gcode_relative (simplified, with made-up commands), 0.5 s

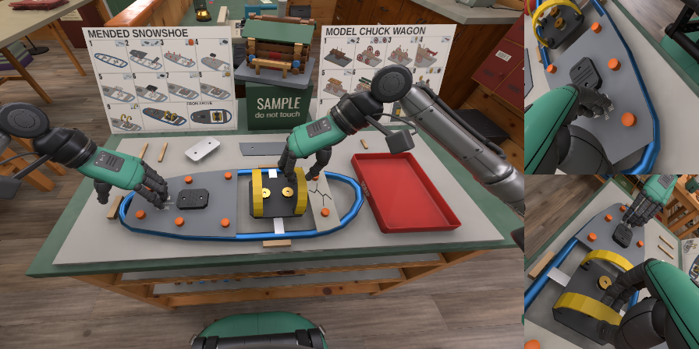R 407 -109 933, -1 0 -100, 1 100 0, 16, tips 15 31 124, 23 62 125, 6 62 124, -9 40 60, -21 40 55. L 397 265 880, 2 21 -98, 0 98 21, 96, tips 15 12 123, 21 -106 124, 4 -102 125, -13 -107 122, -28 -104 102. Base. Head -3 43. Camera 137 -5 1277, 63 -4 -78, -6 -100 1

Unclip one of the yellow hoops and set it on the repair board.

T1 G91 G1 X0.1 Y4.1 Z7.4 A0.0 B0.0 C0.0 S0.7
T1 M100 (thumb) 0.1 1.2 0.2
T1 M100 (ring) -0.4 1.3 -2.3
T1 M100 (little) -0.6 -0.2 -2.4
T2 M100 (middle) -0.1 -0.6 -1.0
